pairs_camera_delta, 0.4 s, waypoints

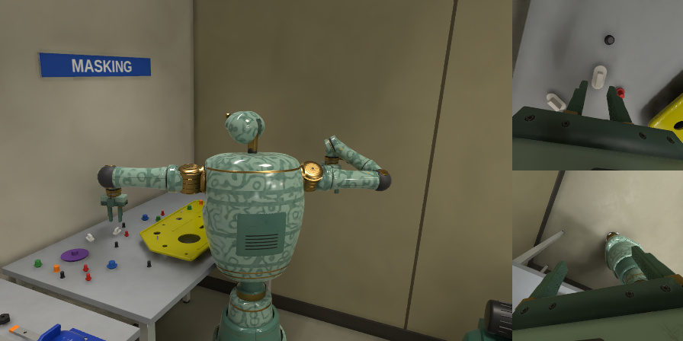R 355 82 1880, -3 97 25, 37 24 -90, 110. L -665 230 1843, -3 97 26, 100 5 -6, 34. Base. Camera 794, 3 -97 -26

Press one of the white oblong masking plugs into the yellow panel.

R: position x=+0 y=+0 z=+0 rotation rx=+0.0 ry=-0.1 rz=+0.0 | L: position x=+1 y=+45 z=+11 rotation rx=+0.0 ry=-0.5 rz=-0.1 | base forward=+0 left=+0 turn_left=+0.0
